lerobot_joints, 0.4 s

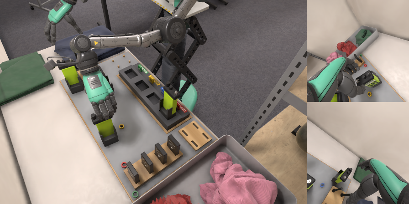R joints 87 17 -86 83 -129 77 -112, 572 21 286, 0 0 -100, 100 0 0, 96, tips 15 -12 123, 21 106 124, 4 106 125, -13 107 122, -28 104 102. L joints 55 17 -19 56 -11 -101 80, 613 376 212, 0 -1 -100, -13 -99 1, 47, tips 15 -16 124, 21 -78 125, 4 -78 125, -13 -79 122, -28 -81 110. Torso joints 368. Base. Camera 698 825 786, -35 -51 -79, -82 57 0
{"right_j1.pos": 86.6, "right_j2.pos": 17.3, "right_j3.pos": -85.6, "right_j4.pos": 82.8, "right_j5.pos": -129.0, "right_j6.pos": 77.3, "right_j7.pos": -111.6, "right_grip.pos": 100, "right_thumb_x.pos": 14.9, "right_thumb_y.pos": -12.0, "right_thumb_z.pos": 123.1, "right_index_x.pos": 21.1, "right_index_y.pos": 105.6, "right_index_z.pos": 124.2, "right_middle_x.pos": 3.9, "right_middle_y.pos": 106.3, "right_middle_z.pos": 125.3, "right_ring_x.pos": -12.6, "right_ring_y.pos": 106.7, "right_ring_z.pos": 121.6, "right_little_x.pos": -28.2, "right_little_y.pos": 104.4, "right_little_z.pos": 102.2, "left_j1.pos": 54.9, "left_j2.pos": 16.9, "left_j3.pos": -19.3, "left_j4.pos": 56.1, "left_j5.pos": -10.8, "left_j6.pos": -101.1, "left_j7.pos": 79.7, "left_grip.pos": 49, "left_thumb_x.pos": 15.0, "left_thumb_y.pos": -15.8, "left_thumb_z.pos": 124.1, "left_index_x.pos": 21.1, "left_index_y.pos": -77.9, "left_index_z.pos": 125.3, "left_middle_x.pos": 3.9, "left_middle_y.pos": -78.1, "left_middle_z.pos": 125.3, "left_ring_x.pos": -12.9, "left_ring_y.pos": -78.6, "left_ring_z.pos": 121.7, "left_little_x.pos": -27.8, "left_little_y.pos": -80.8, "left_little_z.pos": 109.6, "t1.pos": 368.2, "forward.pos": 0.0, "left.pos": 0.0, "turn_left.pos": 0.0}

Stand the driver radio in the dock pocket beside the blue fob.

{"right_j1.pos": 86.6, "right_j2.pos": 17.3, "right_j3.pos": -85.7, "right_j4.pos": 82.9, "right_j5.pos": -129.0, "right_j6.pos": 77.3, "right_j7.pos": -111.5, "right_grip.pos": 100, "right_thumb_x.pos": 14.9, "right_thumb_y.pos": -12.0, "right_thumb_z.pos": 123.1, "right_index_x.pos": 21.1, "right_index_y.pos": 105.6, "right_index_z.pos": 124.3, "right_middle_x.pos": 3.9, "right_middle_y.pos": 106.3, "right_middle_z.pos": 125.3, "right_ring_x.pos": -12.6, "right_ring_y.pos": 106.7, "right_ring_z.pos": 121.6, "right_little_x.pos": -28.2, "right_little_y.pos": 104.3, "right_little_z.pos": 102.2, "left_j1.pos": 53.6, "left_j2.pos": 16.1, "left_j3.pos": -19.0, "left_j4.pos": 52.0, "left_j5.pos": -11.1, "left_j6.pos": -96.9, "left_j7.pos": 81.7, "left_grip.pos": 37, "left_thumb_x.pos": 15.0, "left_thumb_y.pos": -20.8, "left_thumb_z.pos": 124.1, "left_index_x.pos": 21.1, "left_index_y.pos": -71.3, "left_index_z.pos": 125.3, "left_middle_x.pos": 3.9, "left_middle_y.pos": -71.5, "left_middle_z.pos": 125.3, "left_ring_x.pos": -12.9, "left_ring_y.pos": -72.0, "left_ring_z.pos": 121.7, "left_little_x.pos": -27.8, "left_little_y.pos": -77.8, "left_little_z.pos": 109.6, "t1.pos": 368.2, "forward.pos": -0.1, "left.pos": 0.1, "turn_left.pos": 0.0}
